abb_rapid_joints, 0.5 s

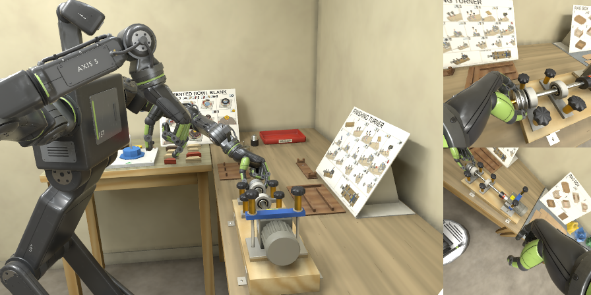R joints 127 68 -99 111 104 -94 27, 386 -300 1168, -33 -10 -94, 90 27 -34, 26, tips 15 18 124, 15 75 126, 7 44 74, -10 40 66, -22 39 60. L joints 48 50 -66 110 30 -47 97, 532 119 912, 17 -60 -78, -96 -26 0, 29, tips 15 -16 124, 15 -75 125, 6 -45 63, -10 -43 56, -22 -42 50. Torso joints 449. Base. Camera 677 -1043 1407, -21 93 -29, 98 20 -5
T_ROB_R: MoveAbsJ [126.8,68.0,-98.7,110.8,104.1,-93.6,27.0], vmax, fine, tool0;
T_ROB_R: g_MoveTo 26.2;
T_ROB_R: Set_thumb [15.0,18.4,124.2];
T_ROB_R: Set_index [14.8,75.4,125.8];
T_ROB_R: Set_middle [6.6,43.9,73.9];
T_ROB_R: Set_ring [-9.8,40.0,65.8];
T_ROB_R: Set_little [-21.5,38.8,59.6];
T_ROB_L: MoveAbsJ [48.1,49.6,-66.1,109.6,29.6,-46.8,96.7], vmax, fine, tool0;
T_ROB_L: g_MoveTo 28.6;
T_ROB_L: Set_thumb [15.1,-16.1,124.4];
T_ROB_L: Set_index [14.7,-74.7,125.0];
T_ROB_L: Set_middle [6.3,-44.6,62.8];
T_ROB_L: Set_ring [-9.9,-43.2,55.7];
T_ROB_L: Set_little [-21.9,-41.6,50.4];
Set_torso [449.4];
Set_base [0.0,0.0,0.0];

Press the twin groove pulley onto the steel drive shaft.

T_ROB_R: Set_thumb [15.2,18.5,124.2];
T_ROB_R: Set_index [14.8,75.2,125.8];
T_ROB_R: Set_middle [6.6,43.8,73.5];
T_ROB_R: Set_ring [-9.8,40.0,65.5];
T_ROB_R: Set_little [-21.4,38.8,59.6];
T_ROB_L: MoveAbsJ [48.3,50.0,-66.0,109.9,30.0,-46.8,96.5], vmax, fine, tool0;
T_ROB_L: g_MoveTo 37.1;
T_ROB_L: Set_thumb [15.2,-9.2,124.6];
T_ROB_L: Set_index [14.6,-82.1,125.3];
T_ROB_L: Set_middle [6.3,-44.2,64.4];
T_ROB_L: Set_ring [-10.2,-42.6,56.0];
T_ROB_L: Set_little [-21.5,-41.6,50.3];
Set_base [0.1,-0.1,0.0];
